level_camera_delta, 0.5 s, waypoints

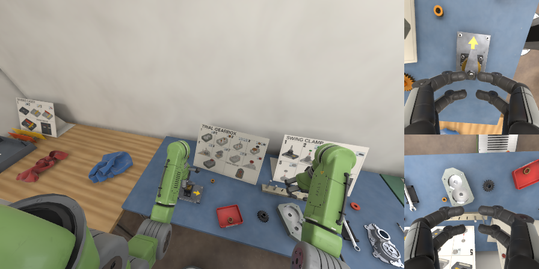R 407 605 281, 0 100 0, -97 0 24, 22, tips 18 -19 131, 18 19 130, -18 19 130, -18 -19 131. L -98 710 403, 0 100 1, -17 1 -99, 16, tips 18 16 130, 18 -16 131, -18 -16 130, -18 15 131. Base. Camera 835, 0 67 74, 100 0 0

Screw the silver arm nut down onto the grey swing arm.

R500500500t500500500i500500500m500500500r500500500 L500500498500488500492t500495500i500503499m500509500r500491500 B500500500
